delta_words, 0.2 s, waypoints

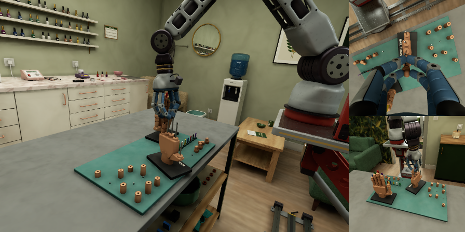R -7 201 657, 14 98 -12, -79 4 -61, 0, tips 18 -7 146, 18 6 146, -18 13 146, -18 -14 147. Camera 412, 3 30 95, 100 -9 0

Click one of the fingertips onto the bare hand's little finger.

R down 4 tipaway 0t500502499i500496498m500495498r500506497
